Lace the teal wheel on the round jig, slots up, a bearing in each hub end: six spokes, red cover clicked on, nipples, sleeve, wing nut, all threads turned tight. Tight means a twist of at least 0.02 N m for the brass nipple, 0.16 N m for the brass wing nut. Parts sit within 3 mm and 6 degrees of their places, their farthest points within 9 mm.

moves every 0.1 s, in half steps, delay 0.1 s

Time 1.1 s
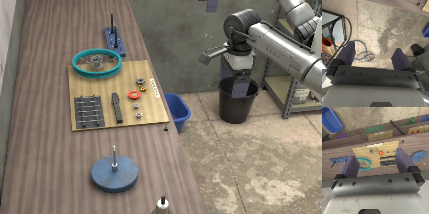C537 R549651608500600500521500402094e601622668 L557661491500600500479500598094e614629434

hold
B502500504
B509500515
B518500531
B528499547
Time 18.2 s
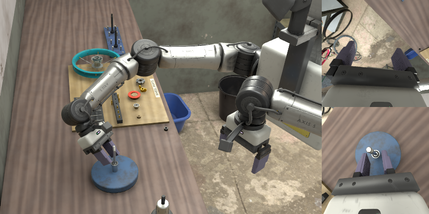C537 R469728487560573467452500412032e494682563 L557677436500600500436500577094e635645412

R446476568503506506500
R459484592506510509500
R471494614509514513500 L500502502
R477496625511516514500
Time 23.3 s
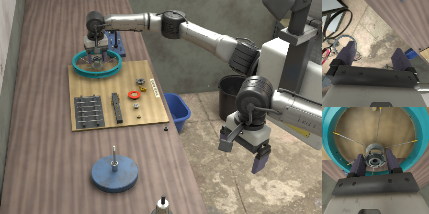C537 R440735645499600501406500465049e522690649 L557677436500600500436500577094e635645412

R500500500500500500490
R500500500500500500490
R500500500500500500490
hold
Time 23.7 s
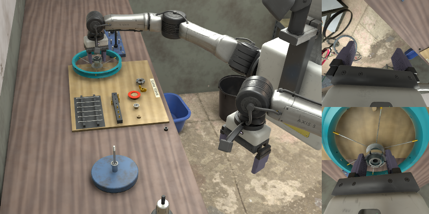C537 R440735645499600501406500465048e522690649 L557677436500600500436500577094e635645412

hold
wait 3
R500494500
R500486500
R500466500
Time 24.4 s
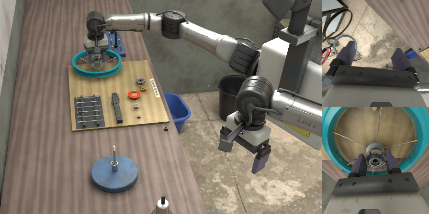C537 R441734645500600501406500465048e522690649 L558677436500600500436500577094e635645412

R500448498
R501438485
R505442464
R513456428500502500500
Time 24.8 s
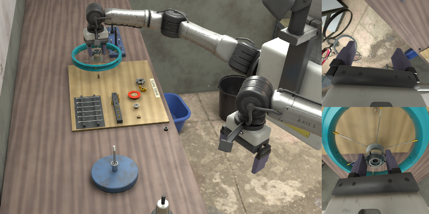C537 R441723642499600501406500465048e522689649 L557677436500600500436500577094e635645412

R521472396500504500500
R525480377500504500500
R526482373498504498500
R526482373498504498500
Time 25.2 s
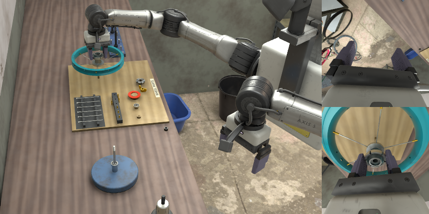C537 R446718619499600501405500468048e521688648 L558677436500600500436500577094e635645412

R526482373498506500500
R526482371500506500500
R526482371e468470459
R526482371500504498500e465464454
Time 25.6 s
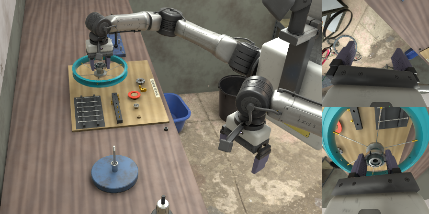C537 R451715592500600501404500471048e515683641 L558677436500600500436500577094e635645412

R524482371498504500500e463462448
R524484373498504500500e462466442
R526482373500504500500e460464432
R526480371500506500500e461462424
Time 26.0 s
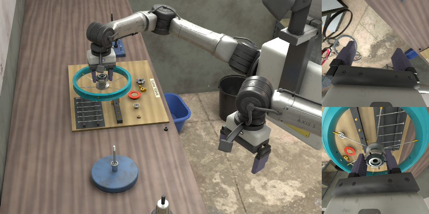C537 R457711566499600501403500474048e507676629 L558677436500600500436500577094e635645412

R526480371e464462419
R524482373498504500500e467464415
R524482373498504498500e470464408
R526482373500506500500e475464403
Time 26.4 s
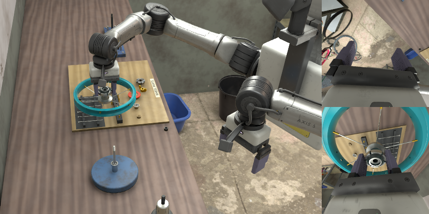C537 R462708540500600500403500478048e500668611 L558677436500600500436500577094e635645412

R526480373500504500500
R526482373500504500500
R526482373498504500500
R526482373498504500500
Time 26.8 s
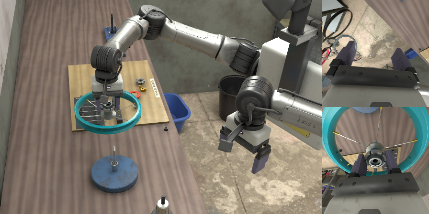C537 R468704513500600501402500481048e496663589 L557677436500600500436500577094e635645412

R525480377500504500500
R524484383500504500500e511482390
R521488398500504502500e515486401
R515498428e513494430
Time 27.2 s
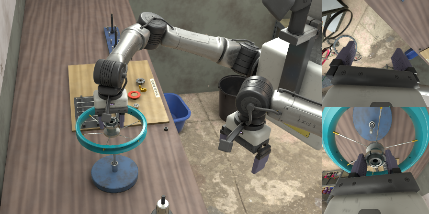C537 R473701487500600501401500484048e498659566 L557677435500600500436500577094e635645412

R508506460
R501508485
R497506496
R498502500498500500500
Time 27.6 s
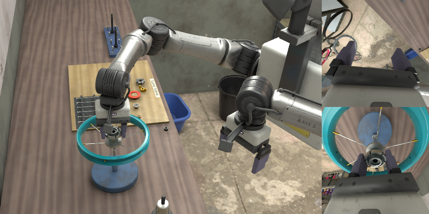C537 R474703484500600501401500484048e499660561 L557677436500600500436500577094e635645412

hold
hold
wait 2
R500502500
R500510500
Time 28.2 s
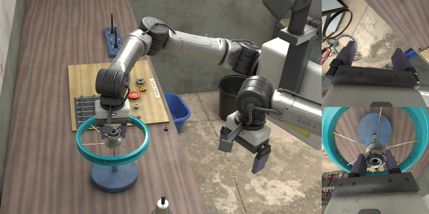C537 R474703484499600500401499484048e499660561 L557677436500600500436500577094e635645412

R500524500502500498500
R498536500
R500544500
R500556500500500498500
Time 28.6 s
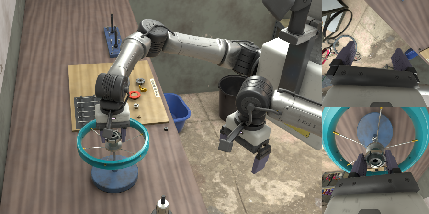C537 R474707483501600500401501484049e498662561 L557677436500600500436500577094e635645412

R500574502
R501576504502502498500
R499574504
R499572504
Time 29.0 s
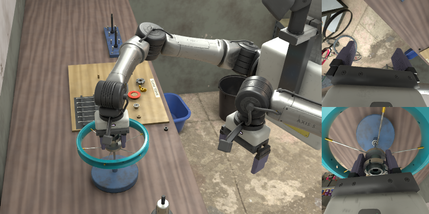C537 R474713483503600500401503485049e497666561 L557677436500600500436500577094e635645412

R504500501500500500500
hold
hold
hold
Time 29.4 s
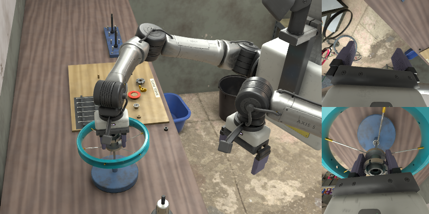C537 R475712483503600500401503484049e497666561 L558677435500600500436500577094e635645412

R498502500
R500498500500500502500
R502494500503500507500
R500492502504500509500
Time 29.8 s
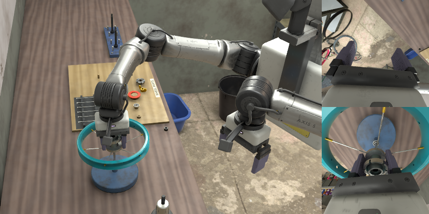C537 R474713483502600500401502485049e497665561 L558677436500600500436500577094e635645412

R500492500503500507500
hold
R500498500
R498502500
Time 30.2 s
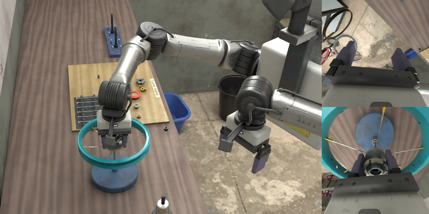C537 R474712483498600502401498485049e498664561 L557677436500600500436500577094e635645412

R498504500
R500504500
R500506500
R500506500
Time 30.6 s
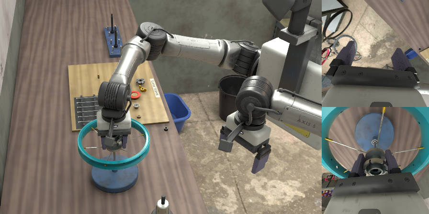C537 R474713483498600502401498485049e497665561 L558677436500600500436500577094e635645412

R500506500
R500504500
hold
hold
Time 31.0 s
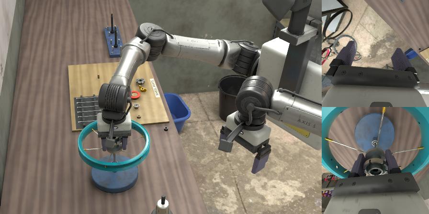C537 R474715483498600502401498485049e497666561 L558677436500600500436500577094e635645412

hold
R500502500
R500510500
R498524498500500498500
R498536498
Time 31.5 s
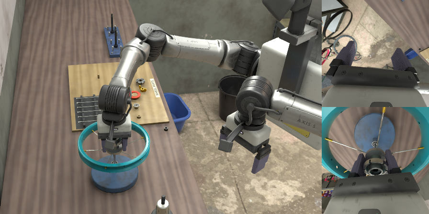C537 R474716483498600502401499485049e497667561 L557677436500600500436500577094e635645412

R498548498502500498500
R498566498502500498500
R498578500502500498500
R504500499500500500500
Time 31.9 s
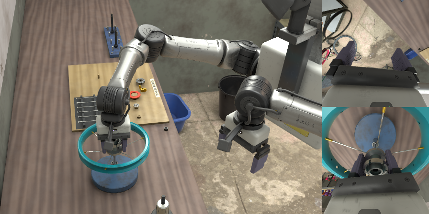C537 R474721483501600502401502484049e496669560 L557677436500600500436500577094e635645412

hold
hold
hold
hold
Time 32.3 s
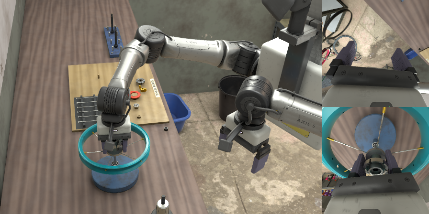C537 R475717483500600502401501484049e497668561 L557677436500600500436500577094e635645412

R500498500501500504500
R498496500501500506500
hold
hold
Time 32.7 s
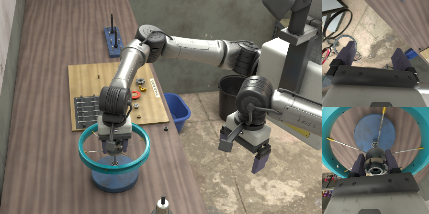C537 R475716483498600503401498484049e497667561 L558677436500600500436500577094e635645412

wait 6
R500498500498500498500
R498500500495500497500
R498502502
R500506502
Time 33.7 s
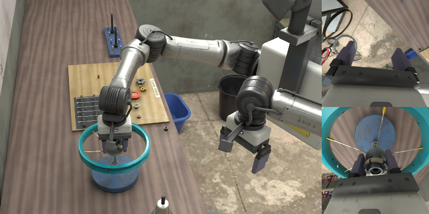C537 R475717483499600500401499485049e497667562 L558677436500600500436500577094e635645412

R500508500
R500508500
R498508500
R498508500
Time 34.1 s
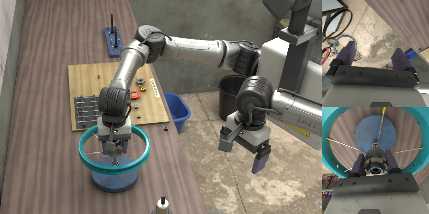C537 R475719483499600500401499484049e496668562 L558677436500600500436500577094e635645412

R500506500
hold
hold
hold
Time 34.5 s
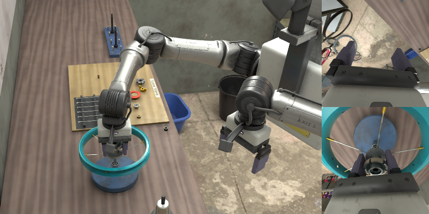C537 R475720483499600500401499484049e496669562 L557677436500600500436500577094e635645412

R498502500
R498506500
R500512500
R500514500
R500516500
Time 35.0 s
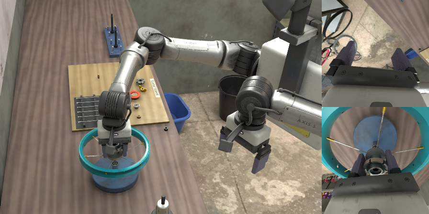C537 R475722483499600500401499485049e496670562 L558677436500600500436500577094e635645412

R498514500
R500510500
R500506500
hold
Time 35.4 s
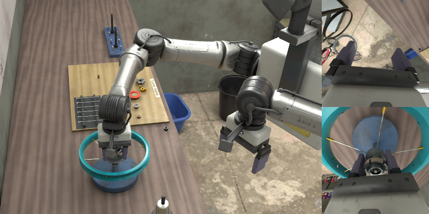C537 R475725483499600500401499485049e496671562 L558677436500600500436500577094e635645412

hold
hold
R498502500500500498500
R498506500
R498514500501500496500
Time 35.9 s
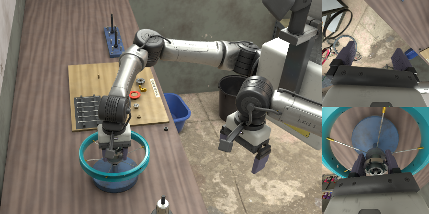C537 R475726483500600500401500484049e496672562 L558677436500600500436500577094e635645412

R498518502503500495500
R498516502
R498508502
R496506503
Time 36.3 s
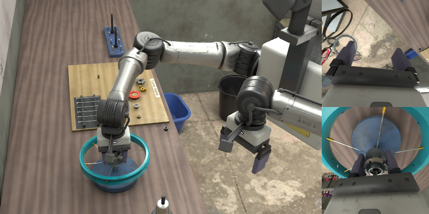C537 R475728483502600501401502484049e496673561 L558677436500600500436500577094e635645412

R498506502
hold
R502504502
R502506502
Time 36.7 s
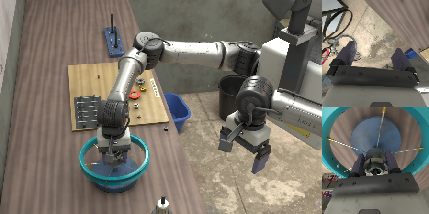C537 R475729483502600501401502485049e496674561 L557677435500600500436500577094e635645412

R502508502500500502500
R500508502
R498510502500500502500
R498510502500500502500
